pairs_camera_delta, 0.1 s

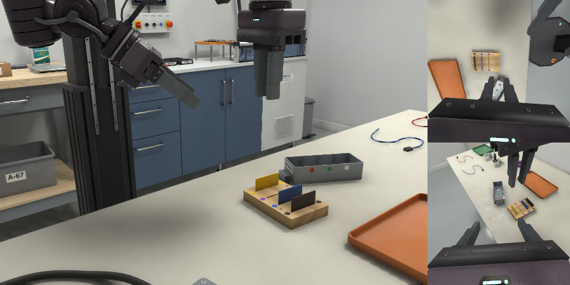R -42 -82 630, 77 56 31, 15 31 -94, 82. L 85 -83 589, 1 95 32, -49 -27 83, 20. Camera 291, -1 -95 -32

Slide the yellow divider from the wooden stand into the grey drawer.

R: position x=+0 y=+5 z=+2 | L: position x=+0 y=+5 z=+1
